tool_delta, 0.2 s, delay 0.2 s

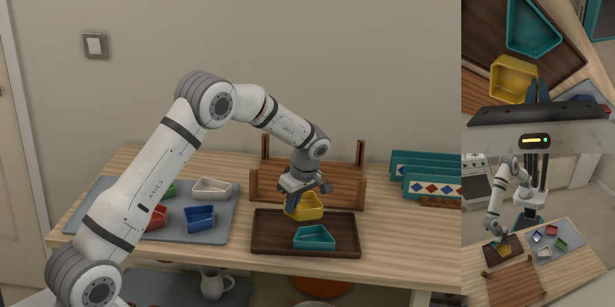R 149 801 1243, -18 96 19, -77 -2 -63, 4. Camera 888, -1 46 89, 100 1 0

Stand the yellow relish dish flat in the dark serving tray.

R505501519500499499496
